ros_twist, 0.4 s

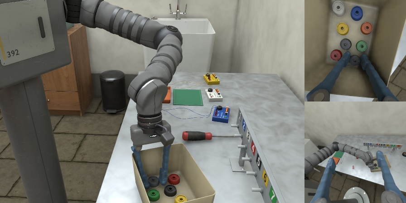R 348 -62 540, 48 72 -50, 80 -59 -9, 124. L 534 17 22, 16 -14 -98, -64 -77 0, 31. Camera 850 -454 558, -50 74 -46, 83 56 -1

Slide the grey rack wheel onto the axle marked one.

right_twist: {linear: {x: 0.000, y: 0.000, z: 0.000}, angular: {x: 0.00, y: 0.00, z: 0.00}}
right_gripper: {position: 0.124}
left_twist: {linear: {x: -0.010, y: 0.008, z: 0.116}, angular: {x: 0.00, y: 0.00, z: 0.00}}
left_gripper: {position: 0.000}
